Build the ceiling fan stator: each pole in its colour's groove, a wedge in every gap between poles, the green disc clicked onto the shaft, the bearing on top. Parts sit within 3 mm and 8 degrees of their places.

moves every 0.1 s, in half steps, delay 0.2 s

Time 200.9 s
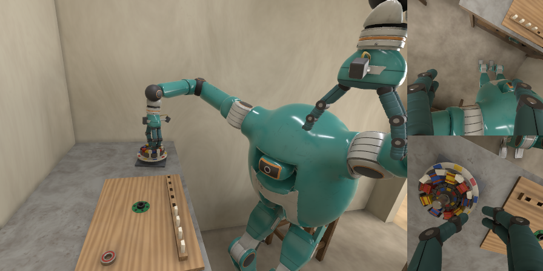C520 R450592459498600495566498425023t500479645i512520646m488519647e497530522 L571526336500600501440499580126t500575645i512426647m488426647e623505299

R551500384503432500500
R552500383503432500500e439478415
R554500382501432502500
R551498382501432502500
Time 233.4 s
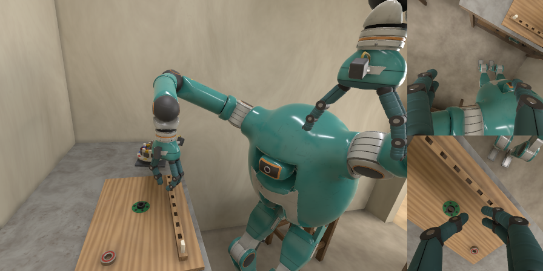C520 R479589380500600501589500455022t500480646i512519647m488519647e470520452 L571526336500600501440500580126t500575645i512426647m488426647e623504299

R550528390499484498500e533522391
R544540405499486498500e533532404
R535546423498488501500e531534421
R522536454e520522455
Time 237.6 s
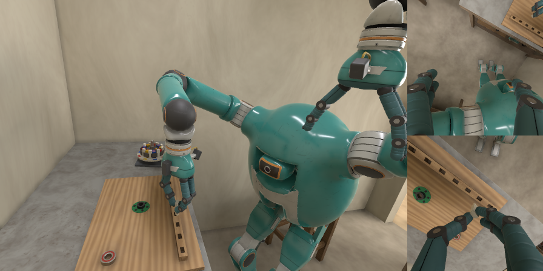C520 R487586360499600500577500436007t500488646i512509646m488516647e476519430 L571526336500600501440499580126t500575645i512426647m488426647e623504299

R447500615501580502500e489490617
R447500615503580500500e497498613
R447500615502578499500e505504614
R448500614500578500500e512508614
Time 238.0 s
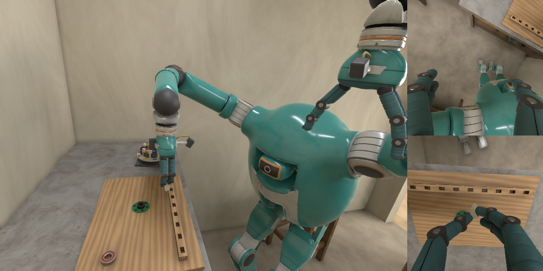C520 R476585386499600500527500404007t500488646i512509646m488516647e471516456 L571526336500600501440499580126t500575645i512426647m488426647e623504299

R448498614500580500500e520512610
R447498612502578499500e525518604
R447500615503578500500e529524600
R447500615501578502500e534526593
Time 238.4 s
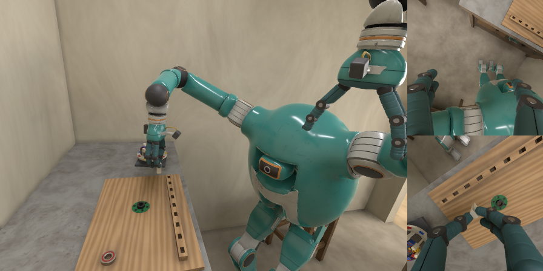C520 R464585411500600499468499405007t500488646i512509646m488516647e474517481 L571526336500600501440499580126t500575645i512426647m488426647e623504299

R447500615501578502500
R445500616500580500500
R447498612500580500500
R445498614503580500500
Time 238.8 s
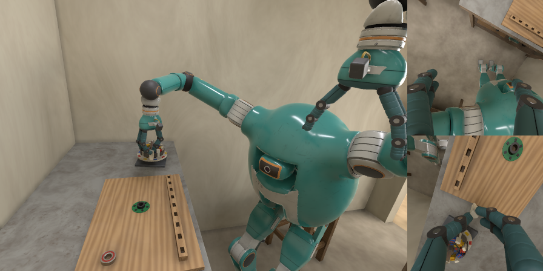C520 R453585436500600500421500439007t500488646i512509646m488516647e481523502 L571526336500600501440499580126t500575645i512426647m488426647e623504299

R448500614503576500500
R448502614501576502500
R454508599500568500500e525522531
R461514583500556500500
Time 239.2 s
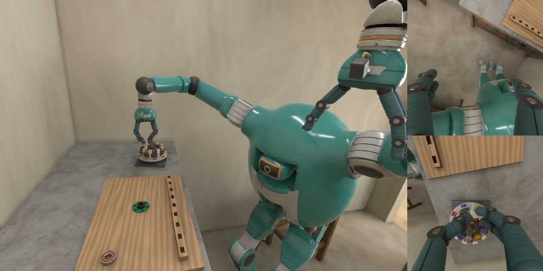C520 R442585461500600500400500494007t500488646i512509646m488516647e490529515 L571526336500600501440499580126t500575645i512426647m488426647e623504299

R476514550501536502500
R488510523501516502500
R497504505501504502500
hold
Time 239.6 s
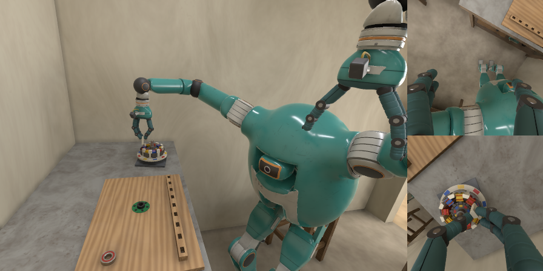C520 R435588476500600500404500529007t500488646i512509646m488516647e495532520 L571526336500600501440499580126t500575645i512426647m488426647e623504299

hold
R497500500502500496500
R495500497502502490500
R492500496504502489500
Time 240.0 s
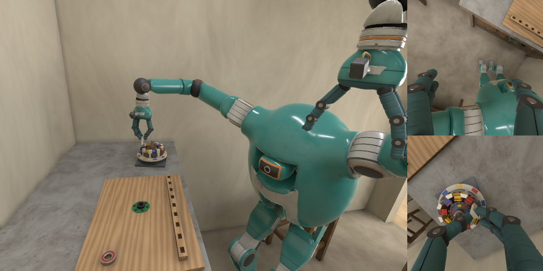C520 R435588476500600500405500530007t500488646i512509646m488516647e495533520 L571526336500600501440499580126t500575645i512426647m488426647e623504299

R493502498505502491500
R497510500
R500520500500500497500
R500526500
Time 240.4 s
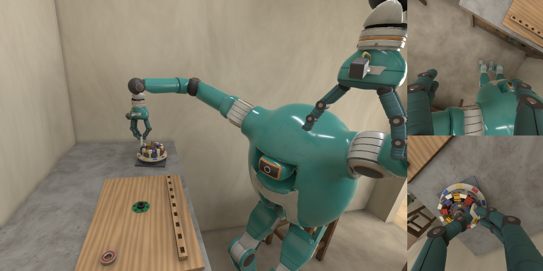C520 R433589476507600504405506532007t500488646i512509646m488516647e491530516 L571526336500600501440499580126t500575645i512426647m488426647e623504299

R499528498
R502530499
R502530499498498501500
R500522500498494501500
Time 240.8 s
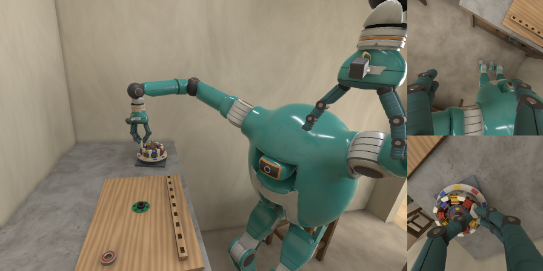C520 R433594476508600503405506532007t500488646i512509646m488516647e490530516 L571526336500600501440499580126t500575645i512426647m488426647e623504299

R500516503500492500500
R500508500500494500500
hold
hold
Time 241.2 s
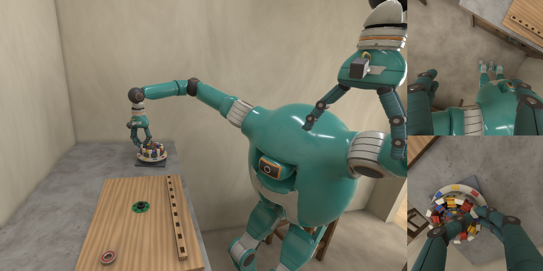C520 R433599476507600503404506528007t500488646i512509646m488516647e490531516 L571526336500600501440499580126t500575645i512426647m488426647e623504299

hold
R500500503i500499499
hold
hold
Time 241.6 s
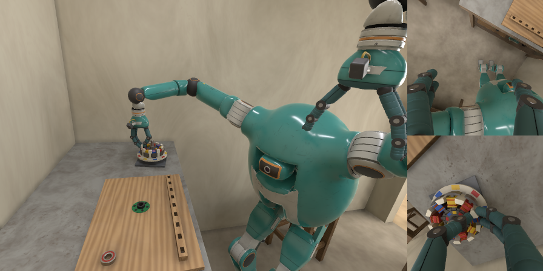C520 R433599476507600503404506527007t500488646i512509646m488516647e490531516 L571526336500600501440499580126t500575645i512426647m488426647e623504299

hold
Rt500501500i500499500
Rt500499500i500499500
Rt500498500i500502500m500502500
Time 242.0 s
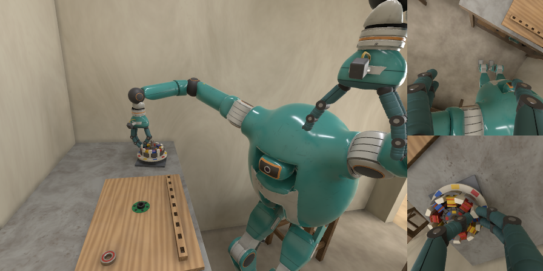C520 R433599476507600503404506527007t500488646i512509646m488516647e490531516 L571526336500600501440499580126t500575645i512426647m488426647e623504299

Rt500497500i500503500m500503500
Rt500496500i500504500m500505500
Rt500491500i500509500m500508500
Rt500484499i500516500m500515499
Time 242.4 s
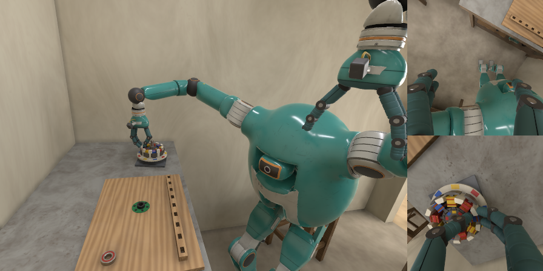C520 R433599476507600503404506527011t500486646i512511646m488518647e490531516 L571526336500600501440499580126t500575645i512426647m488426647e623504299

Ri500515500m500511499
Rm500505499
Rt500497500
Rm500499500
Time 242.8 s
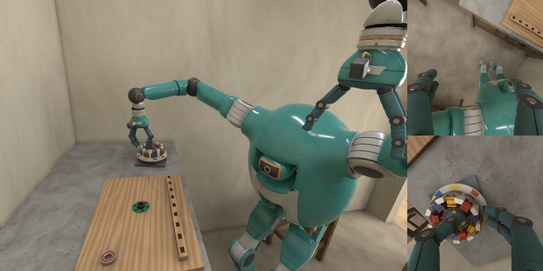C520 R433599476507600503404506527039t500471646i512525646m488530646e490531516 L571526336500600501440499580126t500575645i512426647m488426647e623504299

hold
R500492500i500501500
R500480500
R500466500
R500454500
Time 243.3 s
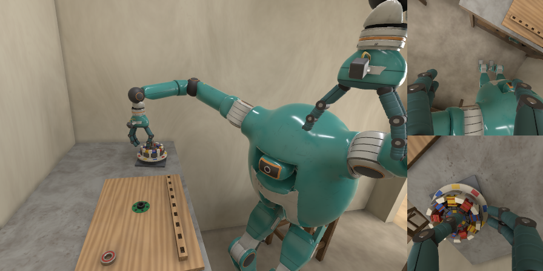C520 R434597476507600503404506527042t500470646i512529646m488529646e490531516 L571526336500600501440499580126t500575645i512426647m488426647e623504299

R500454500
R500466500
R500480500
R500492500
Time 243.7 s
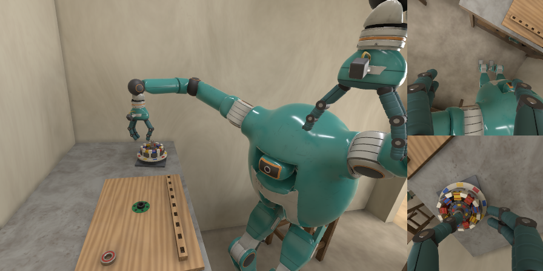C520 R433588476507600503404506527042t500470646i512529646m488529646e491530516 L571526336500600501440499580126t500575645i512426647m488426647e623504299

hold
hold
R502500490
R505500475
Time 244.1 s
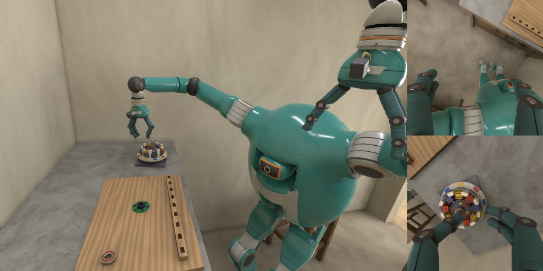C520 R434587476507600503404506527042t500470646i512529646m488529646e491530516 L571526336500600501440499580126t500575645i512426647m488426647e623504299

R516504443
R524508411500500503500
R529516389500502503500
R534524380500502503500
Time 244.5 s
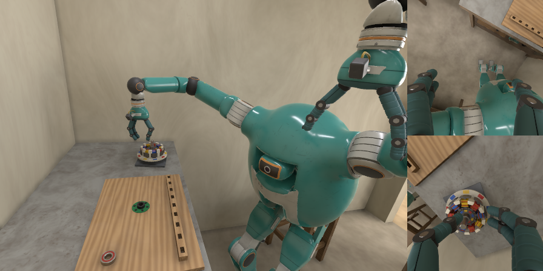C520 R436587468507600503404506527042t500470646i512529646m488529646e489529514 L571526336500600501440499580126t500575645i512426647m488426647e623504299

R534528377497502503500e462480441
R534528377497502503500e461476429
R533528376498502504500e460478419
R535532374e461484411
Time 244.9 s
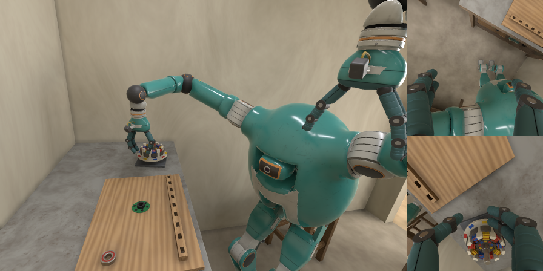C520 R442592442505600502404504529042t500470646i512529646m488529646e482526504 L571526336500600501440499580126t500575645i512426647m488426647e623504299

R533530378497502503500e464490405
R533528376497502503500e469492399
R533530378497502503500e474498392
R531530382498502504500e481504394
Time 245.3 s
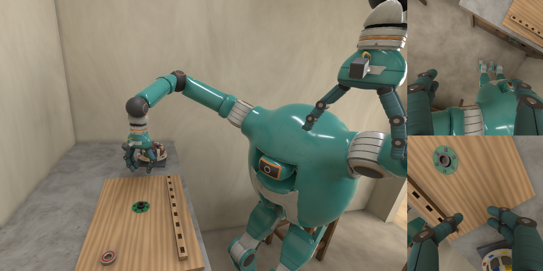C520 R450599414502600502405502530042t500470646i512529646m488529646e473522484 L571526336500600501440499580126t500575645i512426647m488426647e623504299

R526522402e490506411
R520516430e496506434
R511508463
R503502487
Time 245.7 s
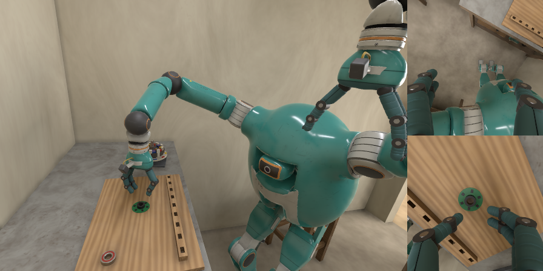C520 R456604391501600501405500531042t500470646i512529646m488529646e469522461 L571526336500600501440499580126t500575645i512426647m488426647e623504299

R499500498498502501500
hold
hold
R498504501t500505500i500496501m500497501
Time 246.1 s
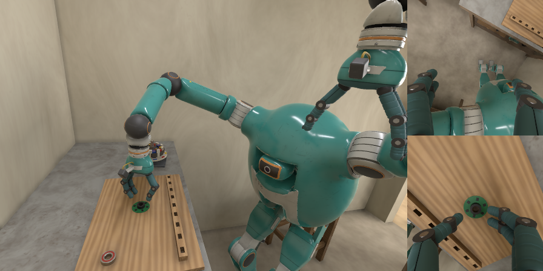C520 R457605388500600501405500531042t500470646i512529646m488529646e469523457 L571526336500600501440499580126t500575645i512426647m488426647e623504299

R498508501m500496501
R498518501t500505500i500495500m500496500
R500528500499500498500t500504500i500495500m500494500
R500534500t500503499i500497499m500498499
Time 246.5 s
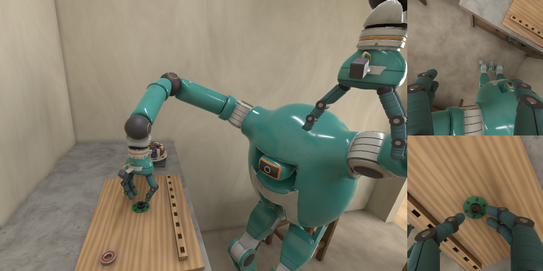C520 R456606388500600500405500532035t500474646i512526647m488527647e469523457 L571526336500600501440499580126t500575645i512426647m488426647e623504299

R500532500t500506498i500495499m500495499
R500522500t500501500i500499500m500499500
R500512500t500503499i500497499m500497499
Rt500498501i500500501m500500501
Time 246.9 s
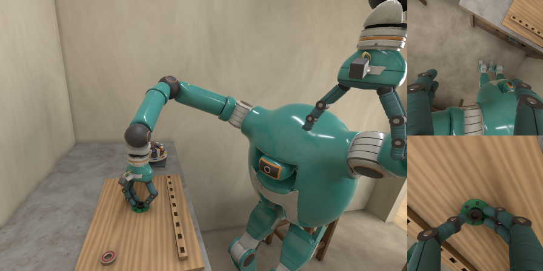C520 R456613388501600500405501532026t500479644i512522646m488522646e468526456 L571526336500600501440499580126t500575645i512426647m488426647e623504299

hold
Ri500501501m500500501
hold
Rt500504500i500496500m500496500
Ri500495500m500495500
Rt500505500
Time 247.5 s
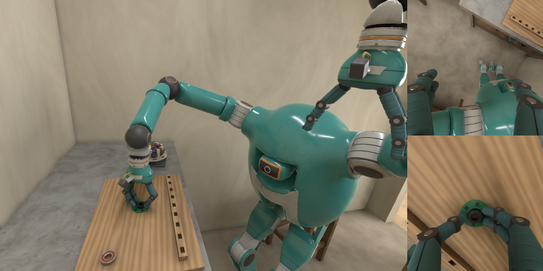C520 R456614388500600500405500532026t500478645i512520646m488521646e467527456 L571526336500600501440499580126t500575645i512426647m488426647e623504299

Rt500499500i500495500m500495500
Ri500495500m500495500
Ri500495500m500495500
Rt500504499i500500499m500500499
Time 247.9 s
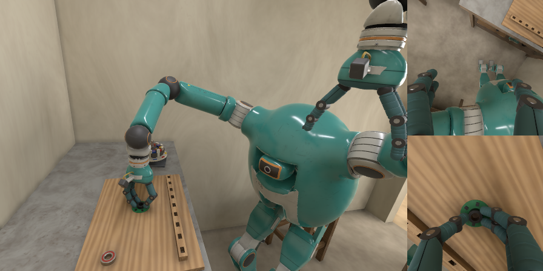C520 R456613388500600500405500532020t500479646i512516647m488517647e467527456 L571526336500600501440499580126t500575645i512426647m488426647e623504299

Rt500509498i500499499m500499499
Rt500512496i500498498m500498498
Ri500495498m500495498
Rt500508497i500494498m500494498
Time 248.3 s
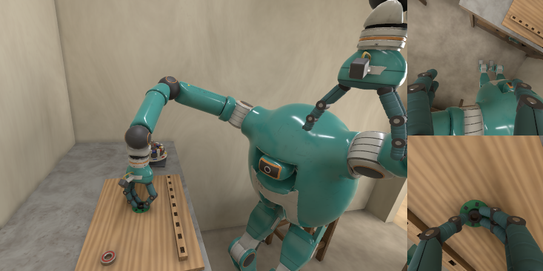C520 R456614388500600500405501531018t500480645i512515646m488516646e467527456 L571526336500600501440499580126t500575645i512426647m488426647e623504299

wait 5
R500494500
R501480502
R499448508e509470521
R496420524500502500500
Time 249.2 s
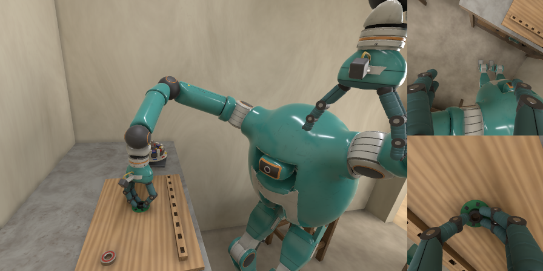C520 R456613388501600500405501532017t500481645i512515646m488516646e467527456 L571526336500600501440499580126t500575645i512426647m488426647e623504299

R493404558500506500500
R489404588500512500500
R484426613500514500500
R483454625500516500500e532498619
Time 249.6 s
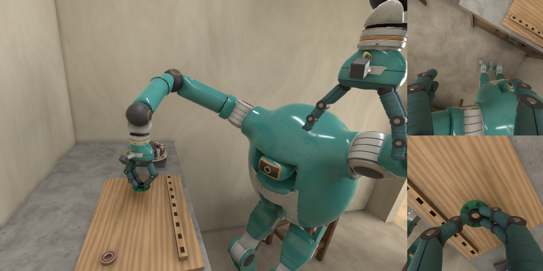C520 R455595397500600499406500535017t500481645i512515646m488516646e470520465 L571526336500600501440499580126t500575645i512426647m488426647e623504299

R484480626502516499500e535512613
R484494629502516499500e540522607
R484500626502516499500
R483500625503516500500
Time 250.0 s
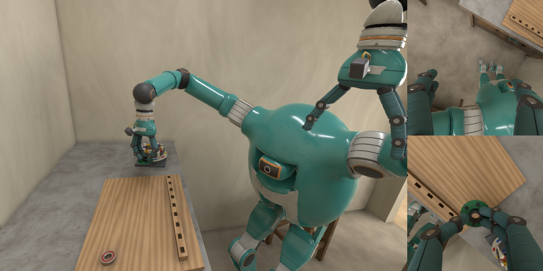C520 R452587420500600499410501544017t500481645i512515646m488516646e477519490 L571526336500600501440499580126t500575645i512426647m488426647e623504299

R484502626503516500500
R482502628500516500500
R482500628500516500500
R483500619502514499500
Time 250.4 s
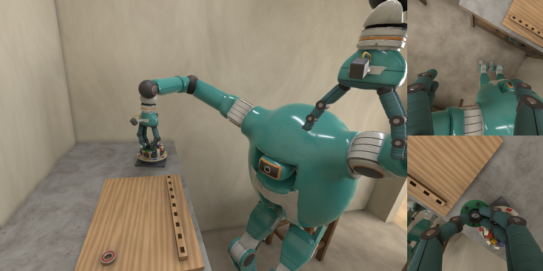C520 R449587451500600499417501556017t500481645i512515646m488516646e487528511 L571526336500600501440499580126t500575645i512426647m488426647e623504299

R487500595503512500500
R492500566501508502500e527522524
R495500535
R497500513500502500500
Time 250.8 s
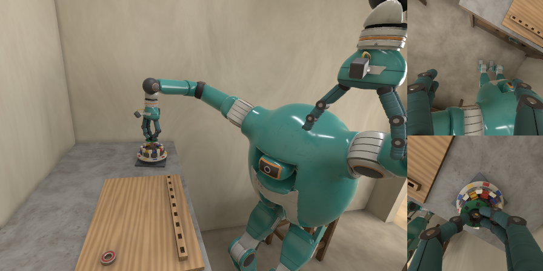C520 R446587475500600499423500564017t500481645i512515646m488516646e499535524 L571526336500600501440499580126t500575645i512426647m488426647e623504299

hold
hold
R500500497
R502500496501502502500
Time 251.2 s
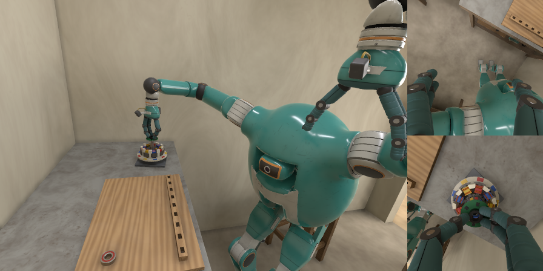C520 R445587478500600499424501565017t500481645i512515646m488516646e501537526 L571526336500600501440499580126t500575645i512426647m488426647e623504299

R503500497501504502500
R502502499
R502508499
R500516500
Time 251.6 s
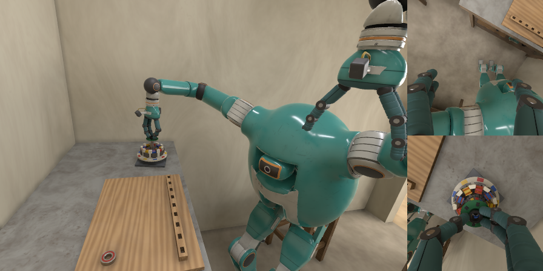C520 R445587477499600500425500567017t500481645i512515646m488516646e501537526 L571526336500600501440499580126t500575645i512426647m488426647e623504299

R500520500
R500522500
R500516500
R500510500
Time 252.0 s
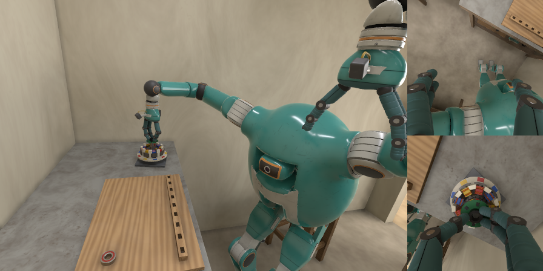C520 R445590477499600500425500567017t500481645i512515646m488516646e501537526 L571526336500600501440499580126t500575645i512426647m488426647e623504299

hold
R500502500
hold
hold
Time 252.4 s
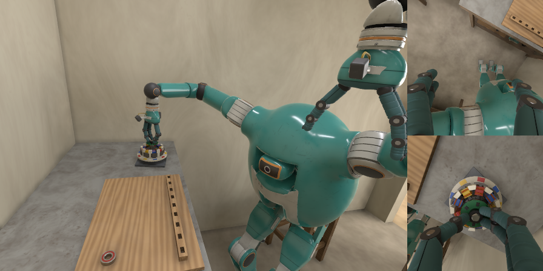C520 R445593477499600500425500567017t500481645i512515646m488516646e501537526 L571526336500600501440499580126t500575645i512426647m488426647e623504299

hold
R500502500
R500504500
R500510500
R500514500
R500518500
R500522500
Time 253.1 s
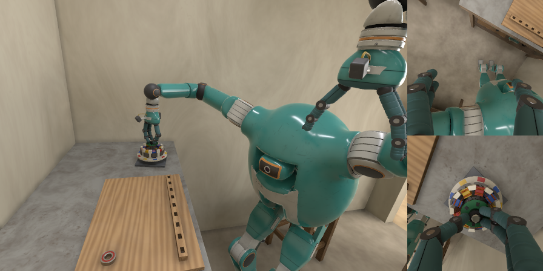C520 R445594477499600500425500567017t500481645i512515646m488516646e502537526 L571526336500600501440499580126t500575645i512426647m488426647e623504299

R500522500
R500528500
R501534502500502500500
R500538500
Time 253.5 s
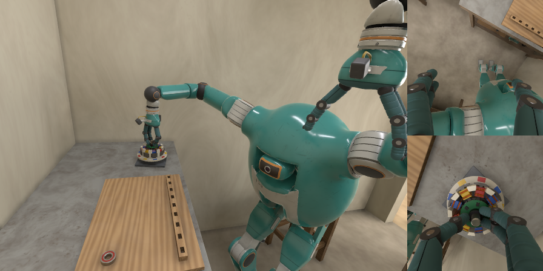C520 R445596477499600500425499566017t500482645i512515646m488516646e502536526 L571526336500600501440499580126t500575645i512426647m488426647e623504299

R498538501
R498540501e497510500
hold
R498538501
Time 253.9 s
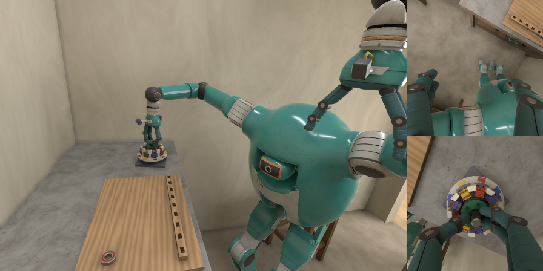C520 R446597477498600500426499567017t500482644i512516645m488517645e502536526 L572526336500600501440499580126t500575645i512426647m488426647e623504299

R498534501
R498528501
R498518501
R500510500
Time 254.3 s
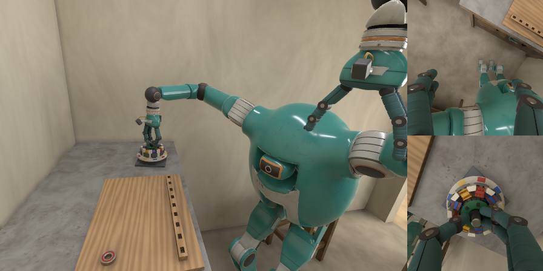C520 R446597477498600500426499567017t500482644i512516645m488517645e501537526 L571526336500600501440499580126t500575645i512426647m488426647e623504299

R500506500
R500504500
hold
hold
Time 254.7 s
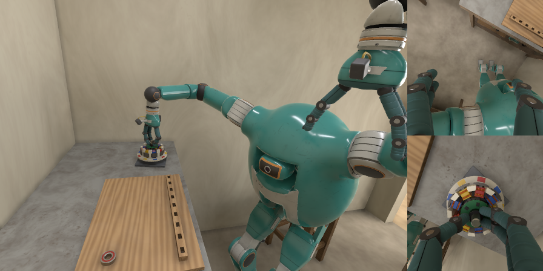C520 R445596477499600500426499567017t500482644i512515646m488516646e502537526 L571526336500600501440499580126t500575645i512426647m488426647e623504299

Rt500506499i500495499m500495499
Rt500504499i500496499m500496499
R500500500i500497499m500497499
R500496500t500503499
R500494500t500503500m500498500
R500492500t500502500i500498500
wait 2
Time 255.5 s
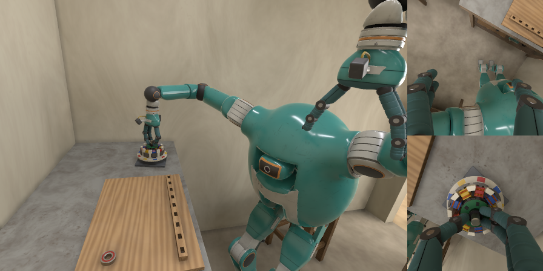C520 R445596477499600500426499567018t500481645i512516646m488517646e502537527 L571526336500600501440499580126t500575645i512426647m488426647e623504299

Rt500502499
Rt500502499
hold
Rt500501500i500499500m500499500
R500496500t500499500i500501500m500501500
R500480500t500497500i500503500m500502500
R500464497t500495500i500505500m500504500
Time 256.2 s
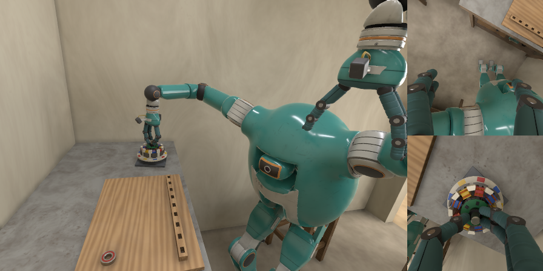C520 R445595477499600500426499567016t500482645i512515647m488516646e502537527 L571526336500600501440499580126t500575645i512426647m488426647e623504299

R502452483500498500500t500488500i500513500m500513500
R502448465500496500500t500485500i500517500m500516500
R505460429500494500500m500514500
R505478398502490499500i500508500
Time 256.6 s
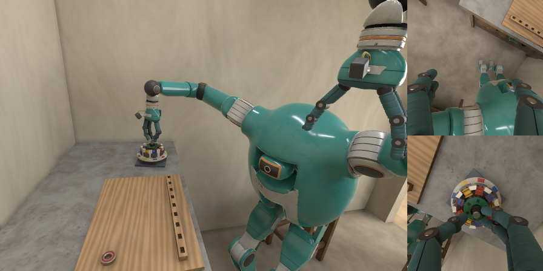C520 R446588476499600500426499567026t500477645i512520647m488520646e501536526 L571526336500600501440499580126t500575645i512426647m488426647e623504299

R508492380502488499500
R509500374499490498500
R509500374499490498500
R509500374500488500500
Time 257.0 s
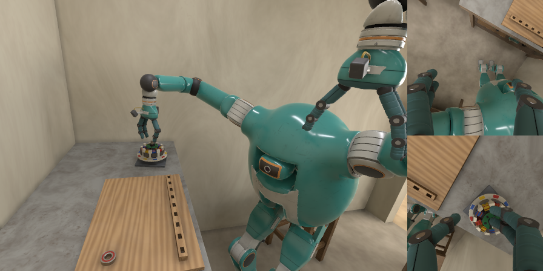C520 R447582456499600500421499562051t500465645i512533647m488533646e491529516 L571526336500600501440499580126t500575645i512426647m488426647e623504299

R509500374500488500500e454462401
R508500373500490500500e461460395
R508498373498490501500
R509500372497488500500
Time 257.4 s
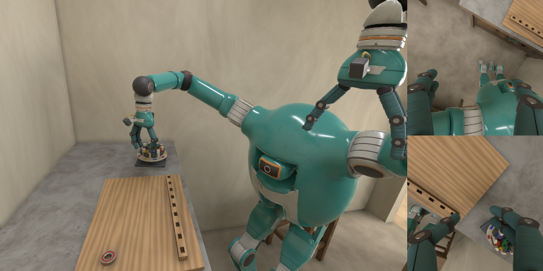C520 R449582428500600501416500555052t500465645i512533647m488534646e479521496 L571526336500600501440499580126t500575645i512426647m488426647e623504299

R509502374499488498500
R508500373500488500500
R509502372498488501500e495496376
R509500374498488501500e506498380
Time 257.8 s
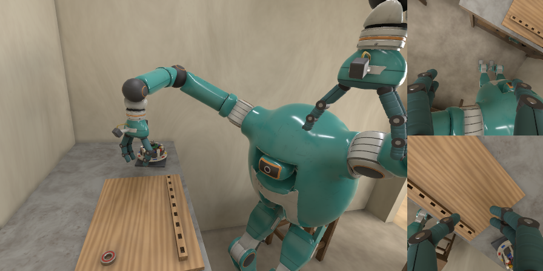C520 R450582401500600500412500548052t500465645i512533647m488534646e472516471 L571526336500600501440499580126t500575645i512426647m488426647e623504299

R509500374498488501500
R509500377499490498500
R508502388500490500500
R508500401498492501500
